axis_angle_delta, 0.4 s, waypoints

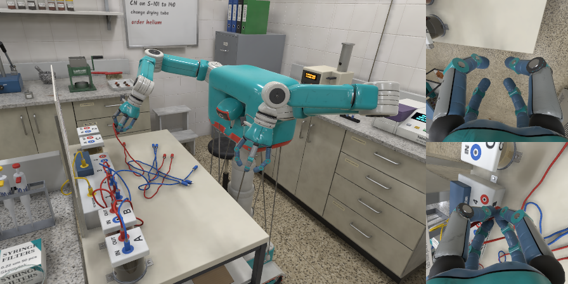R 570 -146 169, 52 -10 -85, -72 48 -50, 4, tips 0 -11 120, 3 0 121, 0 6 122, -16 0 121. L 325 441 244, 30 1 -95, -67 -70 -22, 34, tips 0 24 123, 23 0 123, 0 -24 123, -23 0 123. Base. Camera 760 979 649, -45 -78 -44, -87 49 4

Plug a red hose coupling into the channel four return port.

right position: 4.6 3.3 -2.0; rotation: 0.77 -0.38 -0.51 17.4; gripper: 0.0; thumb: 0.0 1.8 -1.2; index: -3.0 0.0 -2.8; middle: 0.0 -3.2 -2.9; ring: 3.0 0.0 -2.3
left position: 0.0 -0.1 0.1; rotation: 0.01 -0.98 -0.21 0.5; gripper: 3.4; thumb: 0.0 0.0 0.0; index: 0.0 0.0 0.0; middle: 0.0 0.0 0.0; ring: 0.0 0.0 0.0
base: 0.0 0.0 0.0
